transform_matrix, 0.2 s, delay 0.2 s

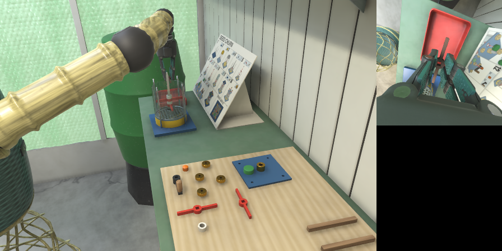R 756 326 135, -1 0 -100, 99 -10 0, 17. Base. Camera 445 -900 555, 26 84 -47, 94 -33 -6
matrix: 0.103 0.995 -0.005 0.756 0.995 -0.103 -0.002 0.326 -0.002 -0.005 -1.000 0.135; gripper: 0.017
base: 0.000 0.000 0.000

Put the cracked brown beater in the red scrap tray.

matrix: 0.103 0.995 0.002 0.762 0.995 -0.103 0.003 0.350 0.003 0.002 -1.000 0.088; gripper: 0.000
